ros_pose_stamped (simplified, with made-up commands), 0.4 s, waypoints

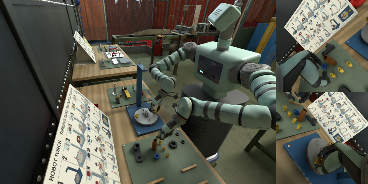R 459 5 59, -1 -1 -100, 99 14 -1, 21, tips 14 23 104, 21 56 105, 4 57 105. L 513 227 85, 0 0 -100, -98 -19 0, 12, tips 14 -22 90, 14 -56 91, 5 -37 62. Base. Camera 781 569 624, -28 -79 -55, -95 32 1
right_pose: {position: {x: 0.4592, y: 0.0046, z: 0.0590}, orientation: {x: -0.654, y: -0.756, z: 0.005, w: 0.002}}
right_gripper: {position: 0.0212}
right_thumb: {thumb_x: 0.0143, thumb_y: 0.0229, thumb_z: 0.1041}
right_index: {index_x: 0.0213, index_y: 0.0562, index_z: 0.1053}
right_middle: {middle_x: 0.0036, middle_y: 0.0572, middle_z: 0.1053}
left_pose: {position: {x: 0.5134, y: 0.2273, z: 0.0853}, orientation: {x: 0.770, y: -0.638, z: 0.001, w: 0.001}}
left_gripper: {position: 0.0121}
left_thumb: {thumb_x: 0.0142, thumb_y: -0.0218, thumb_z: 0.0905}
left_index: {index_x: 0.0144, index_y: -0.0564, index_z: 0.0914}
left_middle: {middle_x: 0.0054, middle_y: -0.0367, middle_z: 0.0621}
base: {forward: 0.0000, left: 0.0000, turn_left: 0.000}

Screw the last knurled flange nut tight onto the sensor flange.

right_pose: {position: {x: 0.4595, y: 0.0048, z: 0.0594}, orientation: {x: -0.290, y: -0.957, z: 0.003, w: 0.005}}
right_gripper: {position: 0.0323}
right_thumb: {thumb_x: 0.0133, thumb_y: 0.0175, thumb_z: 0.1041}
right_index: {index_x: 0.0199, index_y: 0.0618, index_z: 0.1054}
right_middle: {middle_x: 0.0047, middle_y: 0.0628, middle_z: 0.1053}
left_pose: {position: {x: 0.5135, y: 0.2265, z: 0.0856}, orientation: {x: 0.769, y: -0.639, z: 0.004, w: 0.001}}
left_gripper: {position: 0.0123}
left_thumb: {thumb_x: 0.0143, thumb_y: -0.0218, thumb_z: 0.0905}
left_middle: {middle_x: 0.0054, middle_y: -0.0361, middle_z: 0.0620}
base: {forward: 0.0001, left: -0.0001, turn_left: 0.000}
